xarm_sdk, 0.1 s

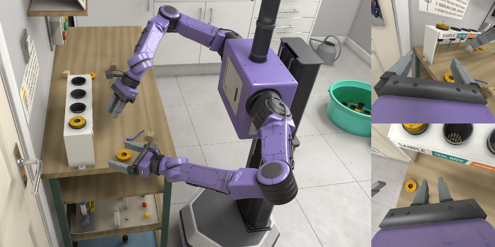R 577 5 136, 51 23 -83, 46 -89 3, 26. L 555 202 108, 84 -53 -11, -53 -85 0, 94. Base. Camera 556 1084 961, -18 -76 -63, -98 17 8
right.set_servo_cartesian([576.6, 4.5, 136.0, 177.6, -33.7, 29.0])
right.set_gripper_position(235)
left.set_servo_cartesian([555.2, 202.5, 107.7, -178.7, -83.8, -33.5])
left.set_gripper_position(850)
base.move(0.0, 0.0, 0.0)

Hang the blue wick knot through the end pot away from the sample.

right.set_servo_cartesian([534.3, 10.9, 99.7, 179.5, -25.3, 35.0])
right.set_gripper_position(325)
left.set_servo_cartesian([555.3, 202.5, 107.7, -178.7, -83.8, -33.5])
base.move(-0.2, 0.0, 0.0)
